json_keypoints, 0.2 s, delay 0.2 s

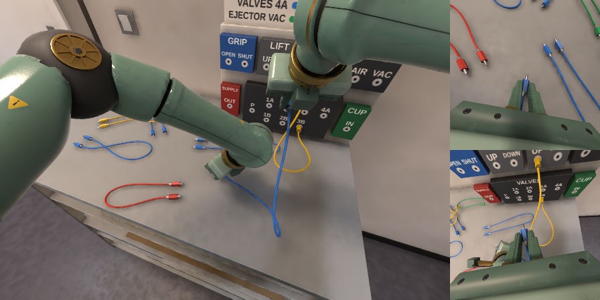R 517 -133 1078, 57 -9 -82, -16 -99 0, 13. L 535 33 852, 39 44 -81, 75 -66 1, 13. Base. Head 0 46. Camera 185 -1 1286, 69 0 -72, 0 -100 0
{"right": {"points": [449.1, -122.0, 1175.9, 519.8, -116.0, 1077.8, 514.5, -149.0, 1077.6]}, "left": {"points": [488.4, -19.7, 949.6, 547.5, 21.7, 852.3, 522.3, 43.7, 852.1]}, "base": [0.0, 0.0, 0.000], "head": [0.000, 0.803]}

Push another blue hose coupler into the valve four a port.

{"right": {"points": [439.7, -127.6, 1164.5, 509.0, -120.9, 1066.3, 508.1, -140.9, 1066.3]}, "left": {"points": [465.1, 42.8, 1033.8, 533.0, 61.0, 936.1, 525.2, 79.4, 936.1]}, "head": [0.000, 0.801]}
